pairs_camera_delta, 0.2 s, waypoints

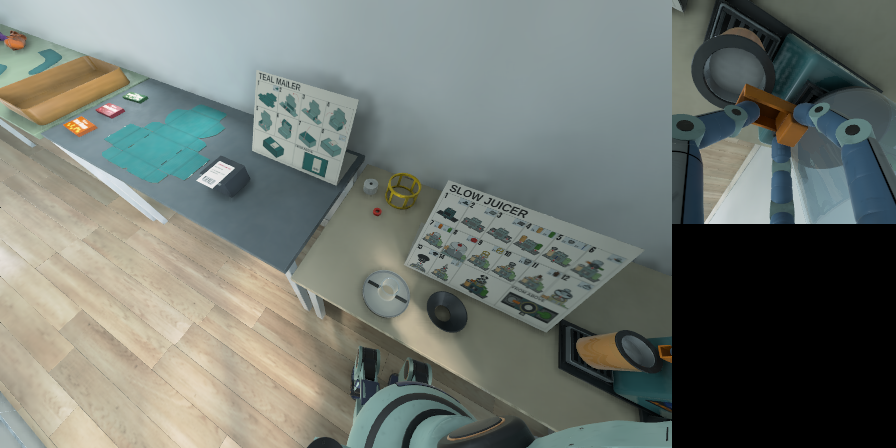R 711 265 429, 17 60 78, 86 29 -41, 32, tips 0 -32 147, 19 8 150, -18 7 149. Base. Camera 1462, 0 -53 -85

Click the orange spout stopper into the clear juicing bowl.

position x=+0 y=+5 z=+8 rotation rx=+0.0 ry=-0.3 rz=+0.2 grip=-15 thumb thumb_x=+0 thumb_y=-1 thumb_z=+0 index index_x=-14 index_y=-4 index_z=-5 middle middle_x=+15 middle_y=-3 middle_z=-5 | base forward=+0 left=+0 turn_left=+0.0
